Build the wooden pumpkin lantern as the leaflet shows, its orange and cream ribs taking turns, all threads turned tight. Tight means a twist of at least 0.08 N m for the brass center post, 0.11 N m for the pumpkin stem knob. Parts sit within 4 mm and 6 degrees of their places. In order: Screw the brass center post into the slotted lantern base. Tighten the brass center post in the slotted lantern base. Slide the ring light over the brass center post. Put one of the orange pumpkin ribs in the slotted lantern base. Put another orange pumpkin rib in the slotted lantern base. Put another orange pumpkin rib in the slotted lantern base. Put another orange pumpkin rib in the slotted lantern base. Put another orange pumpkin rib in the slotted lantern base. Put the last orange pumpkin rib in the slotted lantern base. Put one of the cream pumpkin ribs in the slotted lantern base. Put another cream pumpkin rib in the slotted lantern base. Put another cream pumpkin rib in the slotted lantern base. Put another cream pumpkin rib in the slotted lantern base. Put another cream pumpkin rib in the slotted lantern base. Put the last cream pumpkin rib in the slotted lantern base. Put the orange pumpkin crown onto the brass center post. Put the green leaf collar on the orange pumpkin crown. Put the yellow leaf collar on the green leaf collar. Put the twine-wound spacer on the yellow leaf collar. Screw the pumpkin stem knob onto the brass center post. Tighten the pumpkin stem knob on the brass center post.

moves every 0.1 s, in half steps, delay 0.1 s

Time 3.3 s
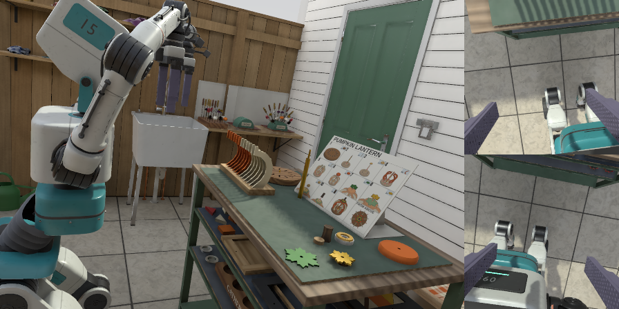C513 R451529500500600500541500409128e443498434 L450533580500600500541500409128e381496584

hold
R500496500 L500496500
R500488500e500488500 L500488500e500488500
R500478500e500476500 L500478500e498474501
R500468500e501464497 L500466500e498464501
R500458500e500460500 L500458500e500460500
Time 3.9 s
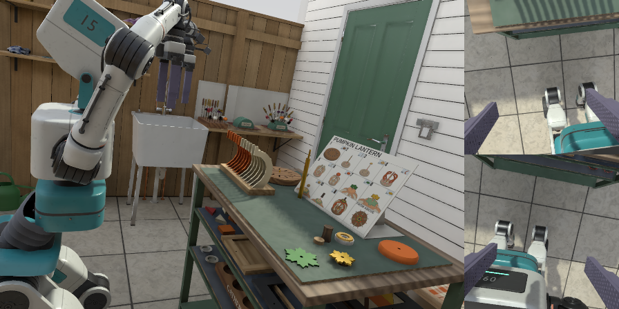C513 R451525499500600500541500409128e443495434 L450529580500600500541500409128e382493584

R500448500e498456505 L500450500e505458497
R500450500e498458505 L500450500e504460498
R500456500e501458502 L500456500e502460499
R500460500e500460500 L500460500e500458500
R500460500e500460500 L500460500e500460500
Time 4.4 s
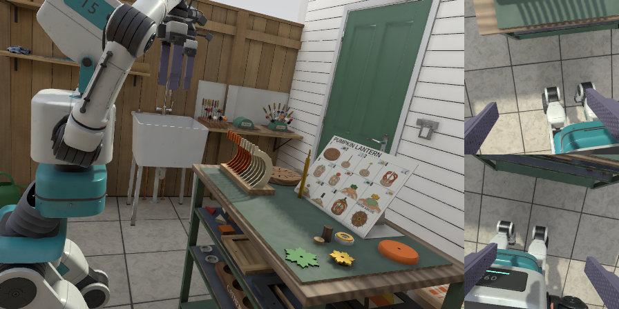C513 R451512500500600500541500409128e442483435 L450516580500600500541500409128e382482584

R500460500e497458499 L500458500e500460500
R500458500e496458500 L500458500e500460500
R500460500e502460499 L500462500e500460500
R500462500e504462498 L500462500e500460500
R500462500e502460499 L500460500e500460500
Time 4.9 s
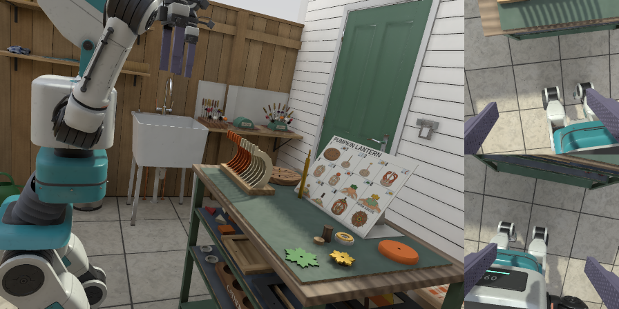C513 R451501500500600500541500409128e442472435 L450505580500600500541500409128e382471583

R500460500e502460499 L500460500e500460500
R500460500e500458500 L500460500e500458500
R500460500e502460499 L500460500e500458500
R500460500e500460500 L500460500e500458500
R500458500e497458499 L500460500e500460500
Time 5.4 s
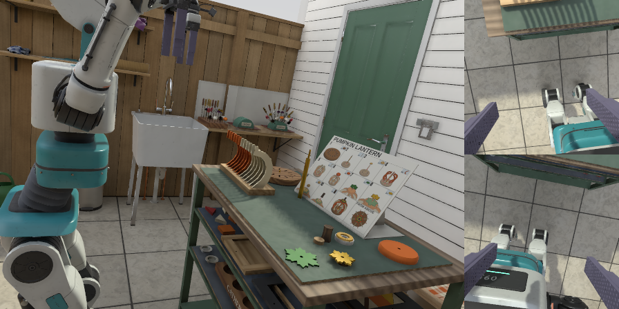C513 R451490500500600500541500409128e442461435 L450494580500600500541500409128e382460583

R500462500e499460498 L500462500e498460501
R500472500e504462494 L500472500e495460503
R500484500e504474494 L500484500e495472503
hold
L500498500
